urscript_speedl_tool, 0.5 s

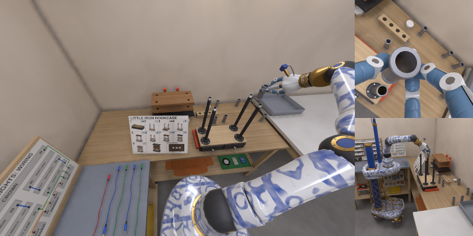R 490 349 563, -27 67 69, 93 1 36, 16, tips 0 -38 146, 5 1 147, -5 1 147. Base. Head -6 46. Camera 1608, 0 72 70, 100 0 0

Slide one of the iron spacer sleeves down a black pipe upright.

speedl(in_tool([-0.058, 0.000, -0.030, 0.00, 0.00, 0.00]), a=5)
rq_move(211)
set_thumb([0.000, 0.000, 0.000])
set_index([0.000, 0.000, 0.000])
set_middle([0.000, 0.000, 0.000])
set_base([0.000, 0.000, 0.000])
set_head([0.00, 0.00])
